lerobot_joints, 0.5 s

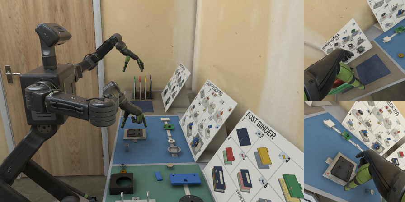R joints 88 33 -89 127 -128 93 -87, 423 -64 66, 0 0 -100, 100 0 0, 72, tips 15 -12 123, 15 106 123, 6 43 74, -10 40 66, -22 40 59. L joints 97 81 -58 113 86 -93 31, 412 384 264, 1 0 -100, -100 0 -1, 96, tips 15 12 123, 21 -106 124, 4 -106 125, -13 -107 122, -28 -104 102. Torso joints 371. Base. Camera 446 -1166 565, 6 95 -32, 100 -6 1
{"right_j1.pos": 88.0, "right_j2.pos": 32.7, "right_j3.pos": -89.5, "right_j4.pos": 126.5, "right_j5.pos": -128.5, "right_j6.pos": 92.6, "right_j7.pos": -87.4, "right_grip.pos": 75, "right_thumb_x.pos": 14.7, "right_thumb_y.pos": -12.2, "right_thumb_z.pos": 123.0, "right_index_x.pos": 15.3, "right_index_y.pos": 105.8, "right_index_z.pos": 123.4, "right_middle_x.pos": 5.8, "right_middle_y.pos": 43.1, "right_middle_z.pos": 74.5, "right_ring_x.pos": -9.7, "right_ring_y.pos": 40.5, "right_ring_z.pos": 65.9, "right_little_x.pos": -21.7, "right_little_y.pos": 39.5, "right_little_z.pos": 59.1, "left_j1.pos": 96.8, "left_j2.pos": 80.7, "left_j3.pos": -58.0, "left_j4.pos": 112.9, "left_j5.pos": 86.1, "left_j6.pos": -93.2, "left_j7.pos": 30.7, "left_grip.pos": 100, "left_thumb_x.pos": 15.1, "left_thumb_y.pos": 12.0, "left_thumb_z.pos": 123.1, "left_index_x.pos": 21.1, "left_index_y.pos": -105.6, "left_index_z.pos": 124.2, "left_middle_x.pos": 4.0, "left_middle_y.pos": -106.2, "left_middle_z.pos": 125.3, "left_ring_x.pos": -12.5, "left_ring_y.pos": -106.9, "left_ring_z.pos": 121.5, "left_little_x.pos": -28.1, "left_little_y.pos": -104.4, "left_little_z.pos": 102.2, "t1.pos": 371.1, "forward.pos": 0.0, "left.pos": 0.0, "turn_left.pos": 0.0}

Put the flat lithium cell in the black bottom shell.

{"right_j1.pos": 87.8, "right_j2.pos": 47.5, "right_j3.pos": -89.3, "right_j4.pos": 127.5, "right_j5.pos": -127.8, "right_j6.pos": 83.2, "right_j7.pos": -99.9, "right_grip.pos": 39, "right_thumb_x.pos": 15.1, "right_thumb_y.pos": 8.5, "right_thumb_z.pos": 117.4, "right_index_x.pos": 15.8, "right_index_y.pos": 75.7, "right_index_z.pos": 107.8, "right_middle_x.pos": 5.8, "right_middle_y.pos": 43.2, "right_middle_z.pos": 75.1, "right_ring_x.pos": -9.7, "right_ring_y.pos": 40.1, "right_ring_z.pos": 65.5, "right_little_x.pos": -21.4, "right_little_y.pos": 39.6, "right_little_z.pos": 59.2, "left_j1.pos": 96.8, "left_j2.pos": 80.7, "left_j3.pos": -58.0, "left_j4.pos": 112.9, "left_j5.pos": 86.1, "left_j6.pos": -93.2, "left_j7.pos": 30.7, "left_grip.pos": 100, "left_thumb_x.pos": 15.1, "left_thumb_y.pos": 12.0, "left_thumb_z.pos": 123.1, "left_index_x.pos": 21.1, "left_index_y.pos": -105.6, "left_index_z.pos": 124.2, "left_middle_x.pos": 4.0, "left_middle_y.pos": -106.2, "left_middle_z.pos": 125.3, "left_ring_x.pos": -12.5, "left_ring_y.pos": -106.9, "left_ring_z.pos": 121.5, "left_little_x.pos": -28.1, "left_little_y.pos": -104.4, "left_little_z.pos": 102.2, "t1.pos": 371.1, "forward.pos": 0.0, "left.pos": 0.0, "turn_left.pos": 0.0}
